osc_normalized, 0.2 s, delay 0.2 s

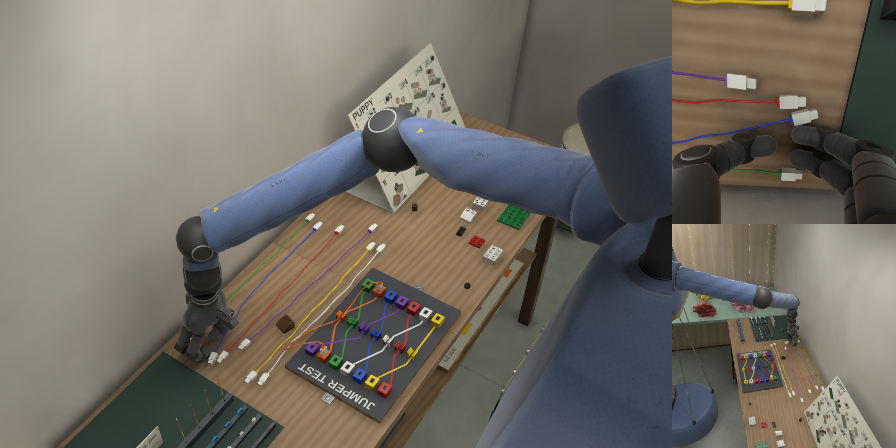R 889 54 8, 11 1 -99, -13 99 0, 15, tips 0 -19 158, 15 18 159, -15 18 159. Base. Camera -80 654 1445, 49 -52 -69, -73 -68 -1

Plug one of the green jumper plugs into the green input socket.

[-0.003, 0.002, 0.057, 0.000, 0.000, 0.000, 0.72, 0.000, 0.000, 0.000, 0.000, 0.000, 0.000, 0.000, 0.000, 0.000, 0.000, 0.000, 0.000]
